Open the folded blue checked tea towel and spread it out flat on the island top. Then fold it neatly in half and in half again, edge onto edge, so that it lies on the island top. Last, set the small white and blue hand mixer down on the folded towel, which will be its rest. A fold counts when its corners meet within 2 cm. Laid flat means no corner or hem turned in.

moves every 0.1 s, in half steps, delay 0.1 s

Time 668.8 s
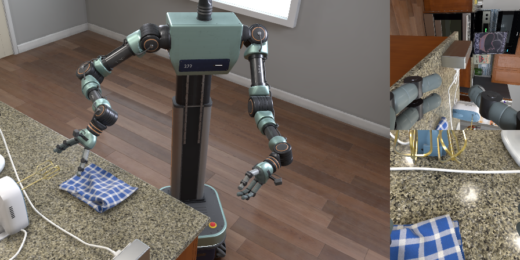C534 R393754559441569458430481569126t500424646i512574647m488574647e397710657 L559747516428524434480403486028t500523645i512478646m488478646e589727633

R521422474497504493500
R504418471
R492418470498498501500
R485420469496496502500
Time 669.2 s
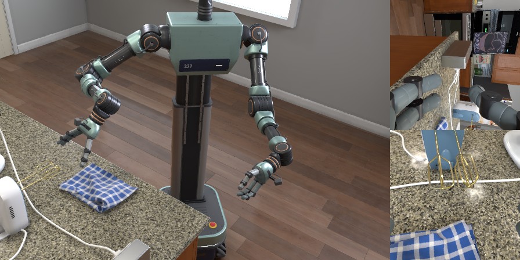C534 R398738553444571458431487571126t500425646i512574647m488574647e397708649 L559747516428524434480403486028t500523645i512478646m488478646e589727633

R476428465497494499500
R469438459501490497500
R458452449500488496500
R447470446498488492500
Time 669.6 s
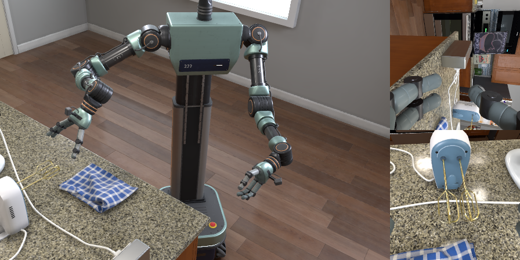C534 R393723544446571454427488568126t500425646i512574647m488574647e395701642 L559747516428524434480403486028t500523645i512478646m488478646e589727633

R439480447497490493500
R436484451493490495500
R435488454491492495500
R441490460492494497500
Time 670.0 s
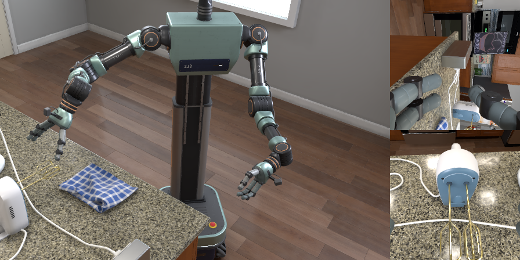C534 R380719532454573449422494562126t500425646i512574647m488574647e396698637 L559747516428524434480403486028t500523645i512478646m488478646e589727633

R450494466492494497500
R464498477493494499500
R482498491
hold
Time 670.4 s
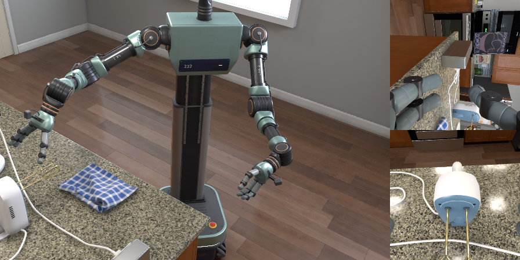C534 R369718523459571443419499558126t500425646i512574647m488574647e398698633 L559747516428524434480403486028t500523645i512478646m488478646e589727633

hold
hold
hold
R502500504 L501500502
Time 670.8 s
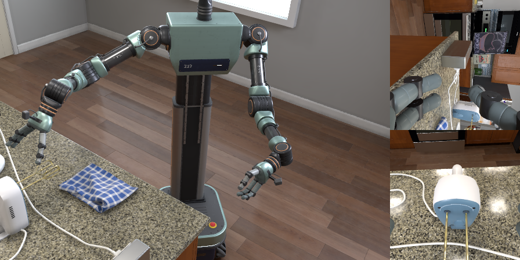C534 R369718523459571443419499558126t500425646i512574647m488574647e398698633 L559747516428524434480403486028t500523645i512478646m488478646e589727633

R502510504e503518496 L501510502e500510496
R502526504e505534496 L502526504e501528497
R502538504e505546496 L502540504e501540497
R502538504e505546496 L502540504e501540497
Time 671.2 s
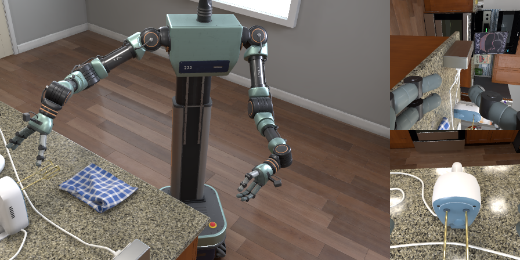C534 R368721523459571443419499558126t500425646i512574647m488574647e398701633 L559750516428524435480403486028t500523645i512478646m488478646e589730633

R502528504e503538496 L501528502e500532496
R502512504 L502514504
L502500504
hold
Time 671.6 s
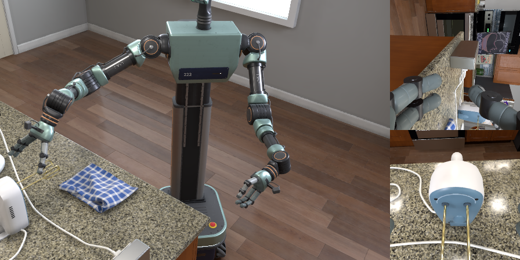C534 R368728523459571443419499558126t500425646i512574647m488574647e398708633 L559757515428524435480403486028t500523645i512478646m488478646e589737633

hold
hold
R494512492498502501500
R487524482498504501500
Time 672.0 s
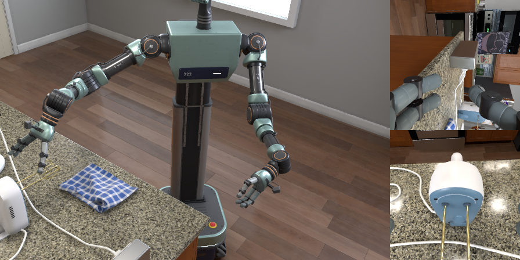C534 R368728523459571443419499558126t500425646i512574647m488574647e398708633 L559757516428524434480403486028t500523645i512478646m488478646e589737633

R481534476499506498500
R480536472
R479538470498504501500
R478538473
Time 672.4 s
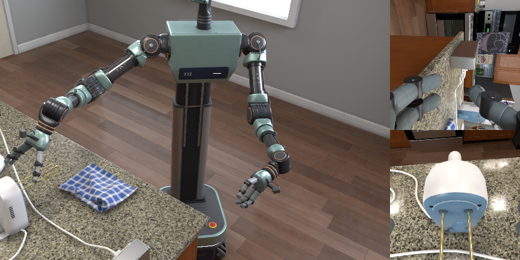C534 R364735517458571444420500561126t500425646i512574647m488574647e404712627 L559757516428524434480403486028t500523645i512478646m488478646e589737633

R478538473
R477538471500502500500
R477538471
R478536473
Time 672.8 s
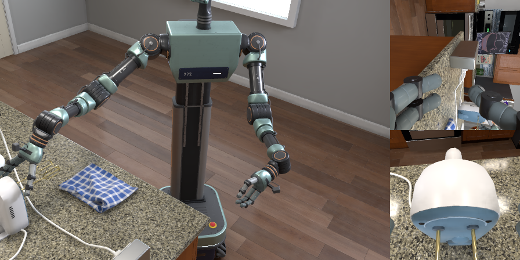C534 R359744511457571444421500562126t500425646i512574647m488574647e411713618 L559757516428524434480403486028t500523645i512478646m488478646e589737633

R480530477
R485522483
R495512494
R501500502
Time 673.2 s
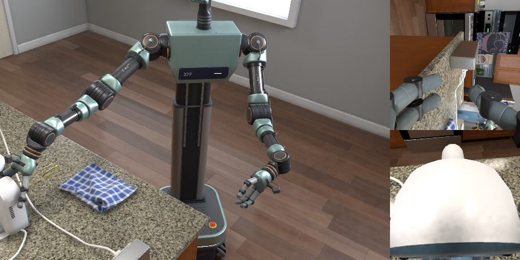C534 R354751504456571444422501562126t500425646i512574647m488574647e418706608 L559757516428524434480403486028t500523645i512478646m488478646e589737633

hold
hold
hold
hold
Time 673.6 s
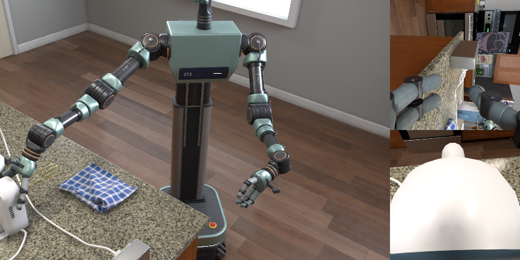C534 R354752504456571444422500562126t500425646i512574647m488574647e418705607 L559757516428524434480403486028t500523645i512478646m488478646e589737633

hold
R505496506t500500499
hold
hold
Rt500499500
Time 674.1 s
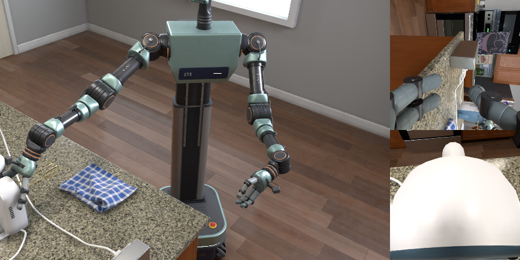C534 R354752504456571444422500562126t500425645i512574647m488574647e418706607 L559757516428524434480403486028t500523645i512478646m488478646e589737633

R503496505
Rt500506501i500495500m500495500
hold
Rt500505500
Rt500503499i500497499m500497499
Rt500503499i500496499m500496499
Rt500503500i500496500m500496500
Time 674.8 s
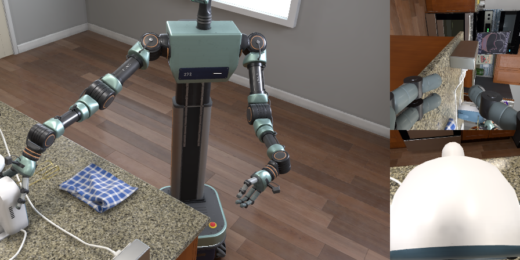C534 R354752504456571444422500562118t500432646i512567647m488567647e418706607 L559757516428524434480403486028t500523645i512478646m488478646e589737633

Rt500503500i500495500m500495500
Rt500503500i500495500m500495500
Rt500503500i500495500m500495500
Rt500503500i500495500m500495500
Rt500503500i500501500m500501500
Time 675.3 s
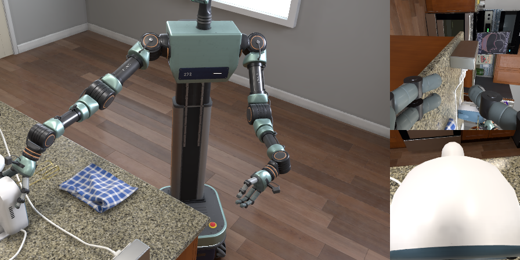C534 R354752504456571444422500562108t500436645i512561647m488561647e418706607 L559757516428524434480403486028t500523645i512478646m488478646e589737633

Rt500503500i500501500m500501500
Rt500504501i500495501m500495501
Rt500514502i500485501m500485501
R503496505t500524501i500476501m500476501
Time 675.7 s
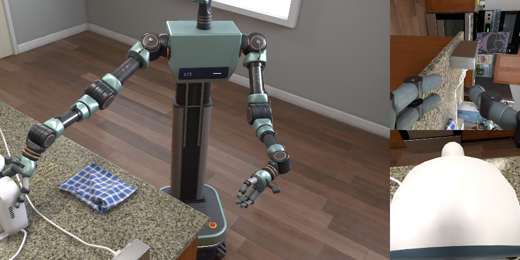C534 R354752504456571444422500562105t500439646i512561647m488561647e418706607 L559757516428524434480403486028t500523645i512478646m488478646e589737633

Rt500527501i500475501m500475501
Rt500529500i500475501m500475501
hold
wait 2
R505490502
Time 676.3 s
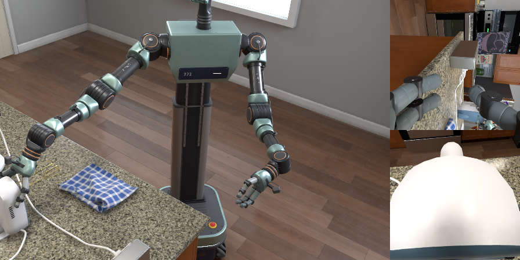C534 R354752504456571444422501562101t500440646i512558647m488558647e418706607 L559757516428524434480403486028t500523645i512478646m488478646e589737633

R505484502
R505472502
R504458505
R504448509
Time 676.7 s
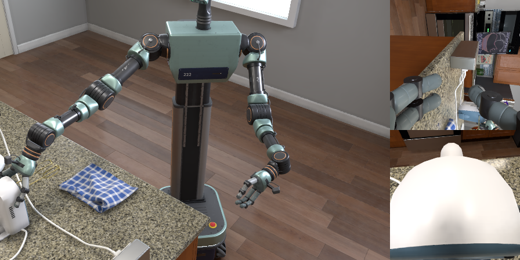C534 R355750504456571445422500562101t500440646i512558647m488558647e418706607 L559757515428524435480403486028t500523645i512478646m488478646e589737633

R506444513
R506448513
R508460512
R507478510
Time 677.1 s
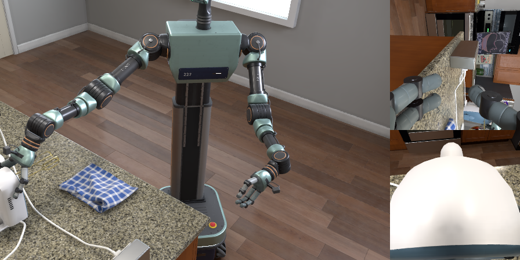C534 R355741505456571445422500562101t500440646i512558647m488558647e416706609 L559757516428524435480403486028t500523645i512478646m488478646e589737633

R505486506
hold
hold
hold
hold
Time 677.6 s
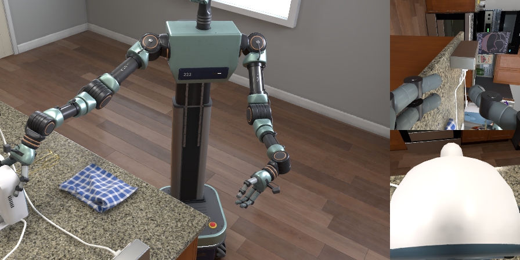C534 R355740505456571445422500562101t500440646i512558647m488558647e415707610 L559757515428524435480403486028t500523645i512478646m488478646e589737633

hold
R503490507
hold
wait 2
R517480516
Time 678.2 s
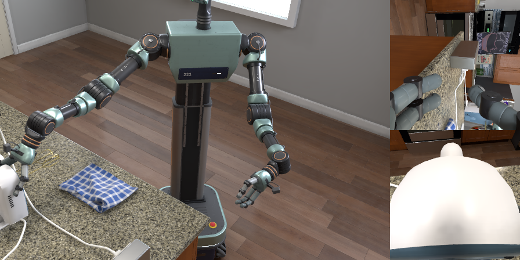C534 R355739505456571445422500562101t500440646i512558647m488558647e415707610 L559757515428524435480403486028t500523645i512478646m488478646e589737633

R532468529498502501500
R547458542
R556454551500502500500
R564456553500504500500
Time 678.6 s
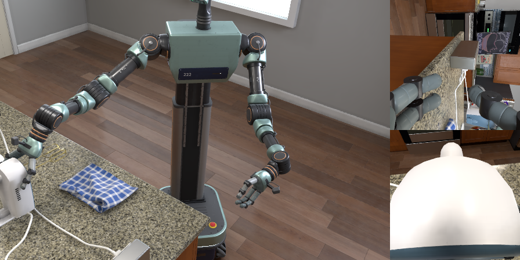C534 R362734511455570445422500563101t500440646i512558647m488558647e411711617 L559757515428524435480403486028t500523645i512478646m488478646e589737633

R566462554
R572470556500504500500
R572476556500504500500
R572482556500504500500
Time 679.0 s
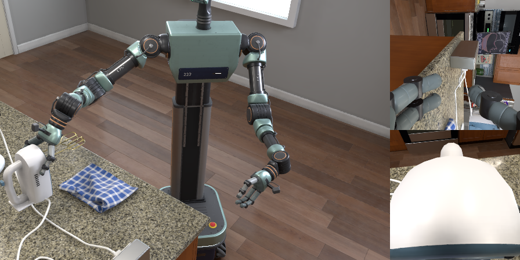C534 R376728522453570446424500565101t500440646i512558647m488558647e404714628 L559757516428524435480403486028t500523645i512478646m488478646e589737633

R574486555500506500500
R574488557
R574490555499504498500
R573492558499506498500
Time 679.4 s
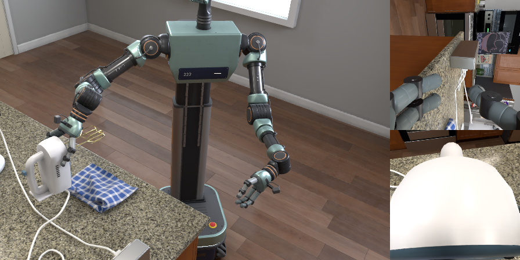C534 R392726533452570447426500567101t500440646i512558647m488558647e400714635 L559757515428524435480403486028t500523645i512478646m488478646e589737633

R572494556500506500500
R572496556500504500500
R573498558500504500500
R570502562500504500500
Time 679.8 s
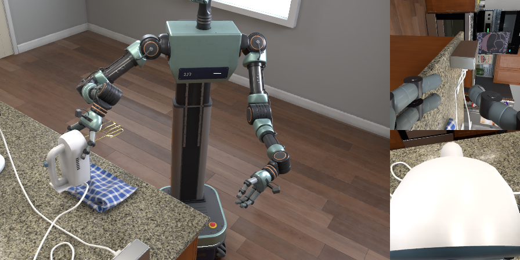C534 R407726544450570449428500570101t500440646i512558647m488558647e401717638 L559757515428524435480403486028t500523645i512478646m488478646e589737633

R567504561500504500500
R567512561
R563520556502502499500
R551538546
